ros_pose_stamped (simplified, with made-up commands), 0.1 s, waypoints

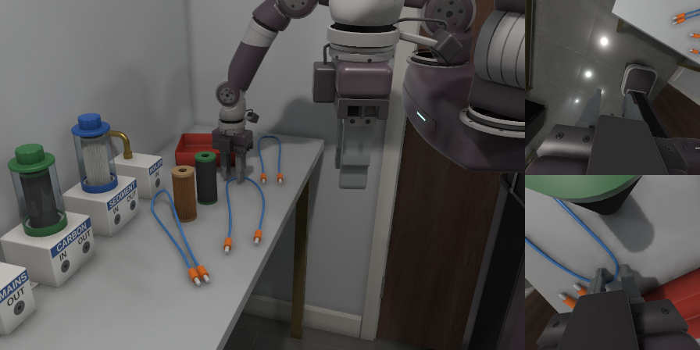R 522 -250 823, -1 0 -100, 93 -37 -1, 30. L 316 398 1153, 0 0 -100, 0 -100 0, 40. Base. Camera 390 890 1382, 4 -90 -44, -100 -5 0
right_pose: {position: {x: 0.5216, y: -0.2500, z: 0.8229}, orientation: {x: -0.828, y: -0.560, z: 0.002, w: 0.002}}
right_gripper: {position: 0.0302}
left_pose: {position: {x: 0.3161, y: 0.3978, z: 1.1526}, orientation: {x: -1.000, y: 0.000, z: 0.000, w: 0.001}}
left_gripper: {position: 0.0402}
base: {forward: 0.0000, left: 0.0000, turn_left: 0.000}

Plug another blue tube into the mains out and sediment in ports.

right_pose: {position: {x: 0.5220, y: -0.2502, z: 0.8576}, orientation: {x: -0.829, y: -0.560, z: 0.000, w: 0.000}}
left_pose: {position: {x: 0.3159, y: 0.3984, z: 1.1523}, orientation: {x: -1.000, y: 0.000, z: 0.000, w: 0.000}}
base: {forward: -0.0002, left: -0.0001, turn_left: 0.000}
